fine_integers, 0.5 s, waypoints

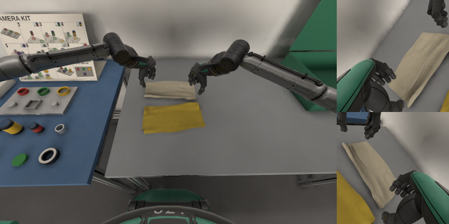R 551 -119 91, 0 1 -100, 92 40 0, 48, tips 15 15 124, 21 78 125, 4 78 125, -13 79 122, -28 81 109. L 594 93 90, 1 1 -100, -90 44 0, 48, tips 15 -15 124, 21 -78 125, 4 -78 125, -13 -79 122, -28 -81 109. Base. Head 0 46. Camera 140 0 472, 59 0 -81, 0 -100 0
55102,-11882,9120,-17221,-26199,-44,4780,1498,1542,12428,2104,7814,12535,360,7830,12522,-1275,7856,12189,-2751,8095,10950,59443,9287,8976,-16614,26519,44,4798,1479,-1526,12427,2119,-7817,12540,404,-7831,12549,-1285,-7891,12155,-2783,-8121,10912,0,0,0,7,7981

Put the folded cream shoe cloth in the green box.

49588,-8434,10152,-10915,-29398,-155,4925,1498,1442,12428,2106,7977,12533,360,7930,12522,-1277,8014,12187,-2747,8259,10951,61954,4453,9735,-10556,29405,-243,4952,1476,-1351,12428,2118,-7901,12540,402,-8001,12550,-1288,-8070,12153,-2776,-8153,10908,8,-2,2,7,7961
